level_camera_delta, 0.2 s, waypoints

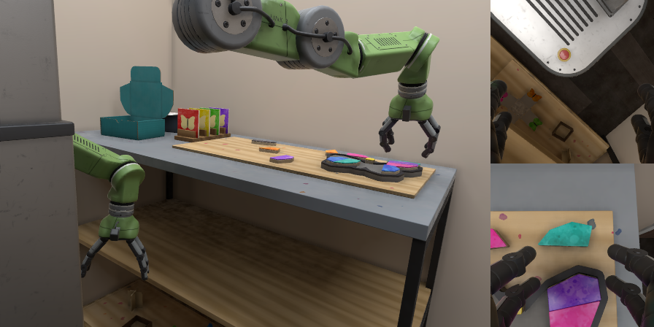R 427 125 852, 26 89 38, 82 0 -57, 71, tips 18 -44 147, 18 44 147, -18 44 147, -18 -44 147. L -307 472 772, -8 99 -11, -98 -10 -17, 126, tips 18 74 147, 18 -74 147, -18 -74 147, -18 74 147. Base. Camera 1058, 1 22 98, 100 -5 0

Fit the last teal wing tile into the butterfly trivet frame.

R517499526507520494494t500501500i500497500m500496500r500503500 L500500500t500500500i500500500m500500500r500500500 B500500500
